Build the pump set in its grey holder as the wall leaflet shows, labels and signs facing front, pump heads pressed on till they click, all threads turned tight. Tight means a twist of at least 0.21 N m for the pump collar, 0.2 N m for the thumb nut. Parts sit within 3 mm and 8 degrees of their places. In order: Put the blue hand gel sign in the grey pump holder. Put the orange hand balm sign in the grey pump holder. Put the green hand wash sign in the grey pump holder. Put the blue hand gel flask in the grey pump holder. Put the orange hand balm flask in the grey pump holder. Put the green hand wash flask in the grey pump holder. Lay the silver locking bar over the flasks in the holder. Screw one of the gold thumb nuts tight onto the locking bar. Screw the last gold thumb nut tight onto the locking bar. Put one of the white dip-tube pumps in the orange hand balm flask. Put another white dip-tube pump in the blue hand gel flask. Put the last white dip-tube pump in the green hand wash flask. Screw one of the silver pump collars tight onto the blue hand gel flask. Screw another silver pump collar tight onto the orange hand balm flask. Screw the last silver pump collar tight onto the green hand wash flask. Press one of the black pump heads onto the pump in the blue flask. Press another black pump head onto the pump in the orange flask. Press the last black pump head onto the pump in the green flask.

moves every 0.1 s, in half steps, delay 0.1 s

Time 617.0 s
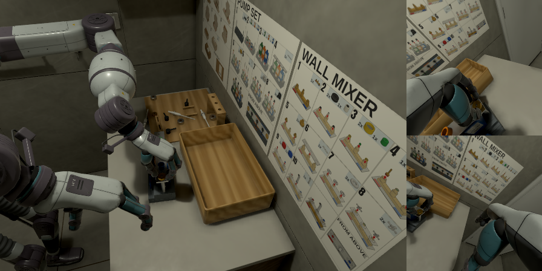C544 R452626315501600501599499512119t521486652i530630654m506630654e366636237 L467671379500600500400500505033t521469653i534416655m509416655e403600491

hold
Lt501497500
hold
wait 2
L500486500
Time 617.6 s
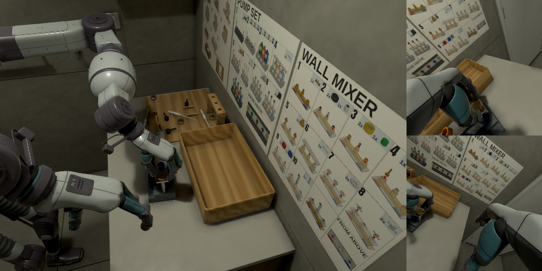C544 R452626315501600501599499512119t521486652i530630654m506630654e366636237 L467671379501600500400501505032t521468654i534416655m509416655e403600491

L498466501
L499442507500498500500e497464508
L495434519500494500500t500501500i500499500m500499500e491458516
L487450555500488500500t500502500m500498500e479470539
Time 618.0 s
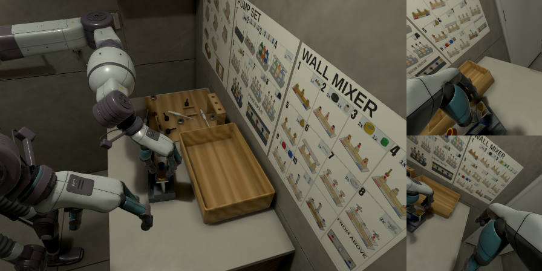C544 R452626315501600501599499512119t521486652i530630654m506630654e366636237 L467662380501600500400501504032t521468654i534416655m509416655e402594493

L481478587501482502500e464488562
L477506608501478502500i500499500e456502574
L478516610500476500500e454506573
L475526609501476502500e451510571
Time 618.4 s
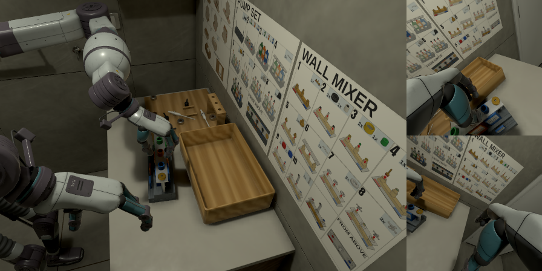C544 R452626315501600501599499512119t521486652i530630654m506630654e366636237 L463658398501600500400501491035t521470654i534415655m509414655e393593507

L478522606503476501500e450508568
L476520607503476501500e446508565
L476524607503476501500e446510563
L477524608501476502500e443510562
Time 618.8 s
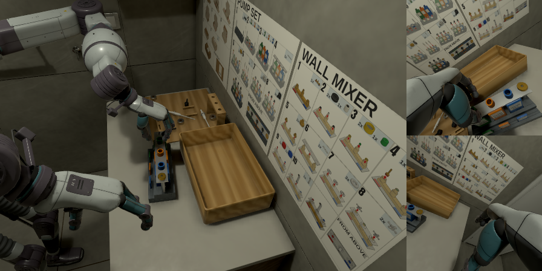C544 R452626314501600501599499512119t521486652i530630654m506630654e366636237 L458663420501600500403501474035t521470654i534414655m509414655e382595521

L477524608501476502500e440510561
L477522608503476501500e439508557
L476522607503476501500e437508553
L476520607503476501500e435508552
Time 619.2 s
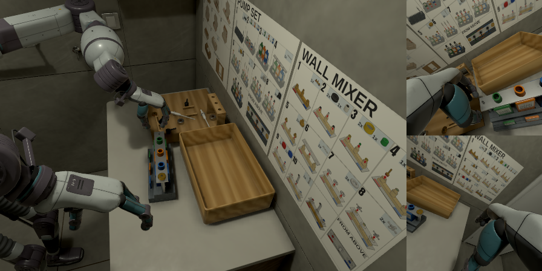C544 R452626315501600501599499512119t521486652i530630654m506630654e366636237 L453668443501600501409501458035t521470654i534414655m509414655e369597533

L477522608500476500500e431508549
L477522608500476500500e432508545
L477522608503476501500e433506542
L476522607503478501500e435508537
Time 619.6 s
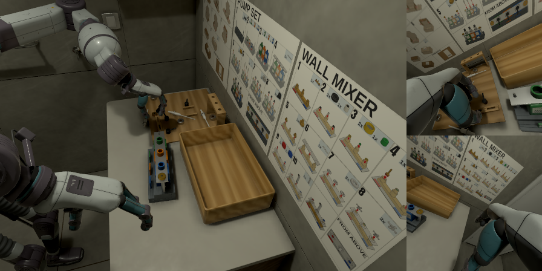C544 R452626315501600501599499512119t521486652i530630654m506630654e366636237 L449672465501600500418501443035t521470654i534414655m509414655e355599543

L476522607502478499500e432506536
L477524604500476500500e435508532
L479528599500478500500e443508525
L483540580501482502500
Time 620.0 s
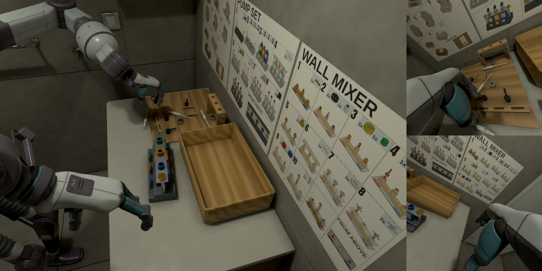C544 R452626315501600501599499512119t521486652i530630654m506630654e366636237 L444677487500600501428501430035t521470654i534414655m509414655e341601550

L488550556503488501500
L493564531502492499500
L498564516502496499500
L500554506
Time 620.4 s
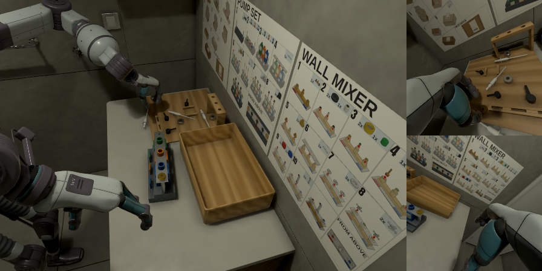C544 R452626315501600501599499512119t521486652i530630654m506630654e366636237 L441686497500600501434501425035t521470654i534414655m509414655e338603551

L500540500e509508496
L499522498
L500506500
hold
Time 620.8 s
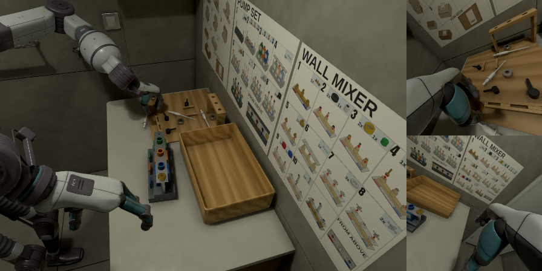C544 R452626315501600501599499512119t521486652i530630654m506630654e366636237 L441695498500600502434501425035t521470654i534414655m509414655e339606550

hold
hold
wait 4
L501508504499500498500
L504518505
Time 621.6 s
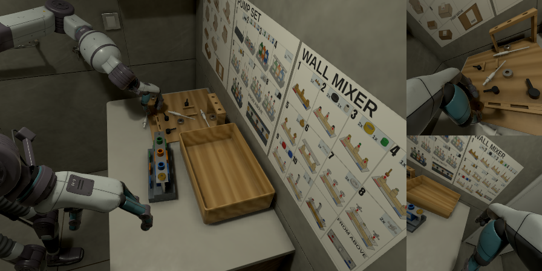C544 R452626315501600501599499512119t521486652i530630654m506630654e366636237 L441695498500600502434501425035t521470654i534414655m509414655e339606550

L504524505499502498500
L503522501
L500520500
L500516500
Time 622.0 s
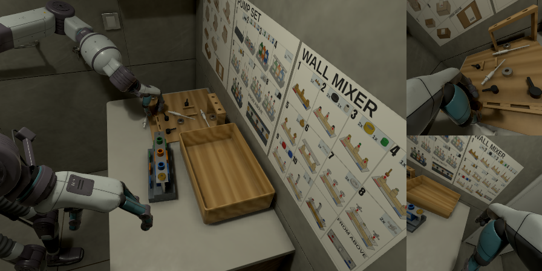C544 R452626315501600501599499512119t521486652i530630654m506630654e366636237 L442699498501600501433501425035t521470654i534414655m509414655e339608550

L500510500
hold
hold
hold
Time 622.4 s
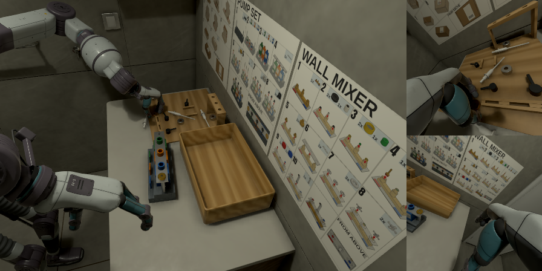C544 R452626315501600501599499512119t521486652i530630654m506630654e366636237 L442701498501600501433502425035t521470654i534414655m509414655e339608550

Lt500495500i500505500m500504500
Lt500494500i500506500m500506500
Lt500494500i500507500
Lt500495500i500507500m500506500
Lt500495500i500507500m500506500
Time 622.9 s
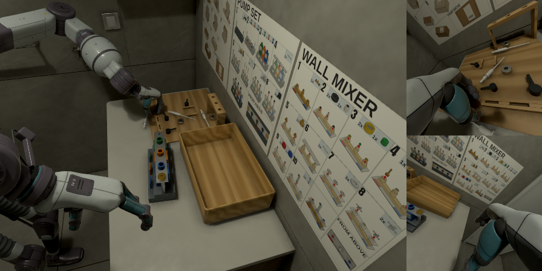C544 R452626315501600501599499512119t521486652i530630654m506630654e366636237 L442701498501600501433502425024t521464654i534421655m509420655e339608550

Lt500499500i500502500m500506500
Lt500500499i500501499m500506499
Lt501495499i499505499m500502499
Lt501489497i499507498m500502498
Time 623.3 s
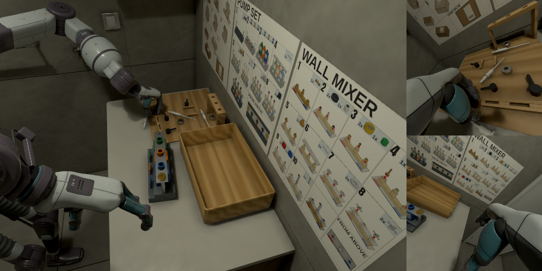C544 R452626315501600501599499512119t521486652i530630654m506630654e366636237 L442701498501600501433502425020t521465654i534423655m509425655e339608550

Lt501487497i499507498m500502498
hold
Li499507498
Lm499504499
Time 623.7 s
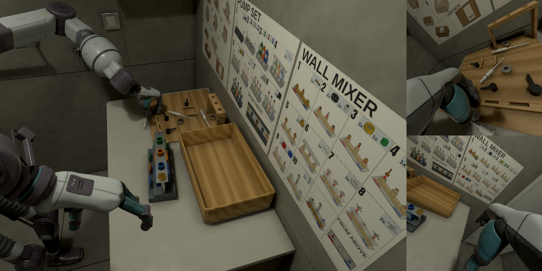C544 R452626315501600501599499512119t521486652i530630654m506630654e366636237 L442701498501600501433502425018t520463653i534424655m509424654e339608550

hold
hold
L500484500
L501466497
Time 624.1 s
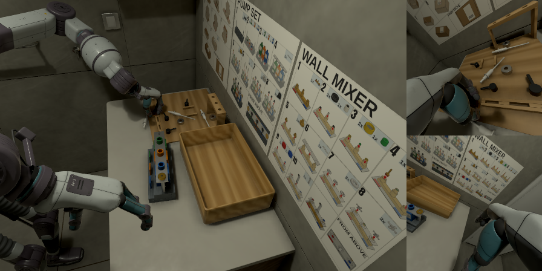C544 R452626315501600501599499512119t521486652i530630654m506630654e366636237 L442700498501600501433502425018t520463653i534424655m509425654e339608550

L503440490500502500500t503488497e495476504
L504426477500506500500e499470503
L514428449500516500500i498508498m500504498e517476493
L519442419501526502500t502488497e535482486
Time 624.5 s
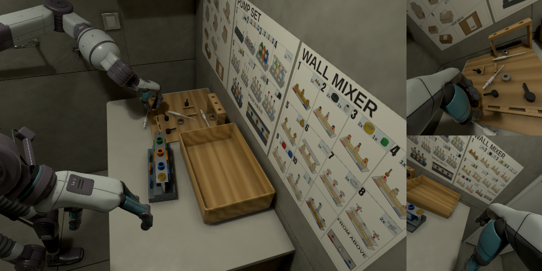C544 R452626315501600501599499512119t521486652i530630654m506630654e366636237 L443688495502600501431502427018t521462653i534424655m508425654e338604550

L527454401501530502500e550486480
L527458396498532501500t502487497e551486477
L528460394498532501500e554488474
L527460396500532500500i499509497e555486471
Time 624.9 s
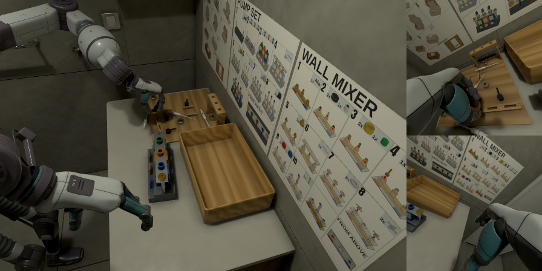C544 R452626315501600501599499512119t521486652i530630654m506630654e366636237 L448679475501600501417501444018t521462653i534424656m509425654e347601547

L525462395500534500500t502486497m500505498e556486469
L527460396497534499500e554484468
L526462394497532499500e557484464
L525460397497532499500e555482461
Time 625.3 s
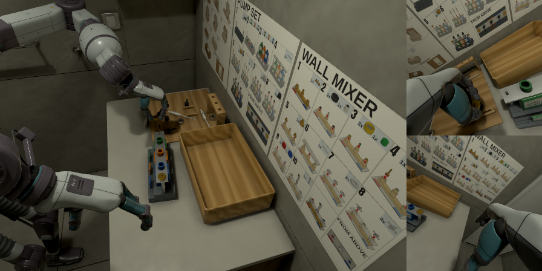C544 R452626315501600501599499512119t521486652i530630654m506630654e366636237 L453671454501600501406501465017t521462654i535424655m509425654e359598540

L523466407500530500500e552484462
L520472421500524500500e544488465
L513498447498516501500e530500477
L507514475497508499500e511508491
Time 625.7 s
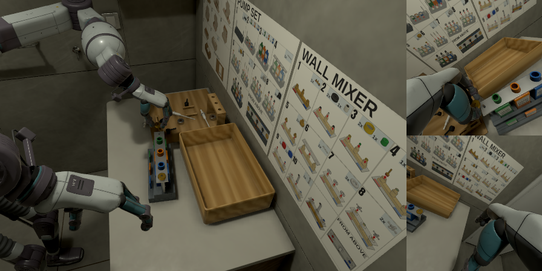C544 R452626315501600501599499512119t521486652i530630654m506630654e366636237 L458665435501600501401501483017t521462654i535424655m509425654e371595532

L503518497
hold
hold
hold
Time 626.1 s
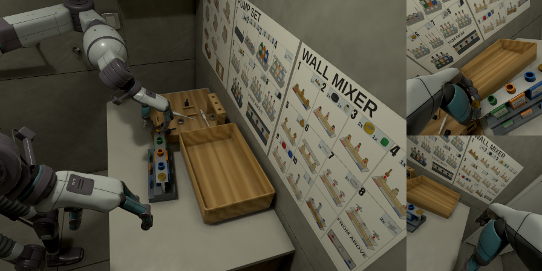C544 R452626315501600501599499512119t521486652i530630654m506630654e366636237 L459667434502600500401502486017t521462654i535424655m509425654e372596530

hold
hold
hold
hold
L498502501498500501500
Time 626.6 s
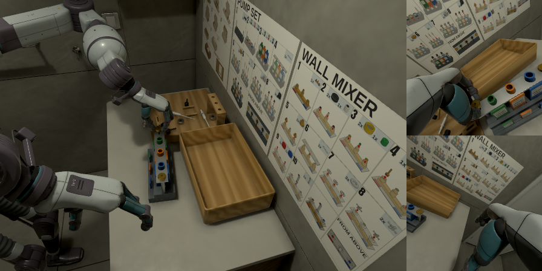C544 R452626315501600501599499512119t521486652i530630654m506630654e366636237 L459667434502600500401502486017t521462654i535424655m509425654e372596531

L498502501495500504500
L499504503494500507500
L501506502
L500510500497500503500
